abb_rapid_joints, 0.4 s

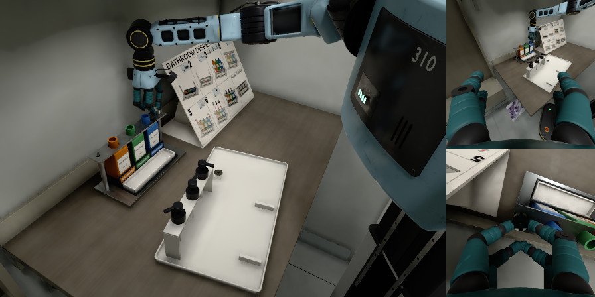R joints 50 56 -51 63 69 -84 -76, 515 -480 1010, 0 0 -100, 25 97 0, 17, tips 19 -16 129, 19 17 130, -19 4 125, -19 -5 125. L joints -28 33 51 130 -63 91 -150, 327 282 1238, 37 -85 -37, -93 -37 -8, 112, tips 19 66 131, 19 -66 131, -19 -66 131, -19 66 131. Torso joints 882. Base. Camera 374 332 1506, -9 -77 -63, -100 7 5
T_ROB_R: MoveAbsJ [49.7,56.5,-50.6,62.8,69.4,-84.1,-75.8], vmax, fine, tool0;
T_ROB_R: g_MoveTo 16.6;
T_ROB_R: Set_thumb [18.6,-16.2,129.0];
T_ROB_R: Set_index [18.6,16.6,129.8];
T_ROB_R: Set_middle [-18.6,4.3,125.4];
T_ROB_R: Set_ring [-18.6,-5.2,125.1];
T_ROB_L: MoveAbsJ [-27.9,32.7,51.1,130.5,-63.0,90.8,-149.6], vmax, fine, tool0;
T_ROB_L: g_MoveTo 111.7;
T_ROB_L: Set_thumb [18.6,66.1,131.0];
T_ROB_L: Set_index [18.6,-66.1,131.0];
T_ROB_L: Set_middle [-18.6,-66.1,131.0];
T_ROB_L: Set_ring [-18.6,66.2,131.0];
Set_torso [881.8];
Set_base [0.0,0.0,0.0];

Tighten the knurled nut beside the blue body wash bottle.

T_ROB_R: MoveAbsJ [49.0,57.9,-50.5,63.7,70.3,-83.8,-51.9], vmax, fine, tool0;
T_ROB_R: g_MoveTo 1.5;
T_ROB_R: Set_thumb [18.9,10.8,113.7];
T_ROB_R: Set_index [18.6,-25.2,98.9];
T_ROB_R: Set_middle [-18.6,-22.7,103.3];
T_ROB_R: Set_ring [-18.6,22.5,104.2];
T_ROB_L: MoveAbsJ [-27.9,32.6,51.3,130.5,-62.9,90.9,-149.7], vmax, fine, tool0;
Set_base [-0.1,0.0,0.0];
